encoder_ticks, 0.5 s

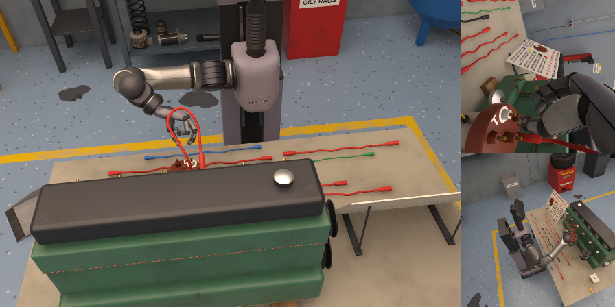R joints 138 79 74 95 -44 -77 -74, 455 -259 299, 50 13 -86, 1 99 16, 22, tips 16 23 105, 19 63 105, 3 54 105, -8 32 58. Torso joints 583. Base. Camera 1288 -179 1102, -69 4 -72, 10 99 -4
3613,2947,2894,3129,1545,1174,1208,22,16,23,105,19,63,105,3,54,105,-8,32,58,583,0,0,2048

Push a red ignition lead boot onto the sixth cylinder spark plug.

3613,2946,2894,3128,1545,1173,1208,5,17,32,104,18,64,105,4,34,92,-9,37,71,583,0,0,2048
